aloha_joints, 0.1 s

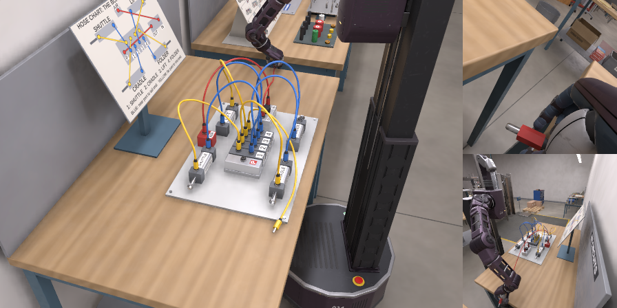R joints 53 53 -116 52 -79 71 7, 282 -468 862, 0 -16 -99, -100 6 -1, 14, tips 12 20 104, 13 58 105, 6 37 62, -8 34 56, -18 33 50. Torso joints 872. Base. Camera 372 1318 1839, 4 -77 -64, -100 -5 -1
[0.933, 0.916, -2.017, 0.916, -1.387, 1.231, 0.126, 0.18, 0.012, 0.020, 0.104, 0.013, 0.058, 0.105, 0.006, 0.037, 0.062, -0.008, 0.034, 0.056, -0.018, 0.033, 0.050, 0.872, 0.000, 0.000, 0.000]

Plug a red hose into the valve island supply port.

[0.933, 0.917, -2.017, 0.916, -1.387, 1.231, 0.126, 0.09, 0.012, 0.025, 0.104, 0.013, 0.053, 0.105, 0.006, 0.037, 0.062, -0.008, 0.034, 0.056, -0.018, 0.033, 0.050, 0.872, 0.000, 0.000, 0.000]
